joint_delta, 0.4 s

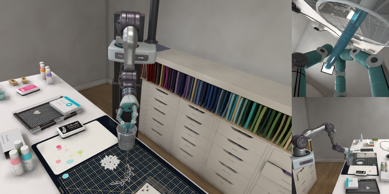R joints -8 70 98 -48 -90, 621 77 127, 86 11 -50, -13 99 0, 9, tips 0 -19 123, 6 4 119, -6 4 119. Torso joints 852. Camera 1231 112 597, -87 2 -49, -2 100 8

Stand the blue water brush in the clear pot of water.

R500500500500500526t500496500i515509505m485509505
